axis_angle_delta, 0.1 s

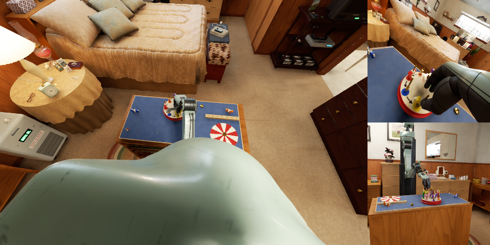R 530 250 912, 0 15 -99, 86 50 7, 28, tips 19 33 149, 30 80 150, 8 80 150, -13 48 79. Base. Head 21 62. Camera 70 23 1636, 45 17 -88, 37 -93 0

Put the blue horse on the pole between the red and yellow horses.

position: -0.4 1.5 1.4; rotation: -0.99 0.16 0.01 0.9; gripper: 3.1; thumb: 0.0 -0.2 0.0; index: 0.0 0.1 0.0; middle: 0.0 0.1 0.0; ring: 0.0 0.0 0.0
base: 0.0 0.0 0.0
head: -0.1 0.0
